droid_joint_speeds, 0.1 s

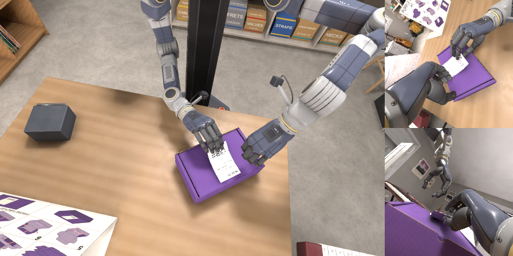R joints 43 -12 -50 99 99 -28 -105, 505 0 874, 74 48 -47, 39 26 88, 16, tips 15 31 124, 20 61 125, 3 63 125, -12 57 120, -28 61 110. L joints 38 93 -94 83 104 -59 -23, 529 107 910, -6 13 -99, -43 89 14, 31, tips 15 -24 124, 21 -70 126, 4 -70 126, -13 -70 121, -28 -72 109. Torso joints 517. Base. Camera 786 -120 1475, -50 6 -86, 3 100 5

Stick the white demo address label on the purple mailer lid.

[-0.01, -0.01, 0.00, 0.01, -0.01, 0.01, 0.00, 0.62, 0.000, -0.021, 0.001, 0.000, 0.000, 0.000, 0.000, 0.000, 0.000, 0.000, 0.000, 0.000, -0.001, 0.019, 0.001, -0.53, -0.16, -0.15, -0.33, -0.18, 0.20, 0.20, 0.67, 0.000, 0.000, 0.000, 0.000, 0.000, 0.000, 0.000, 0.000, 0.000, 0.000, 0.000, 0.000, 0.000, 0.000, 0.000, 0.000, 0.000, 0.000, 0.00]
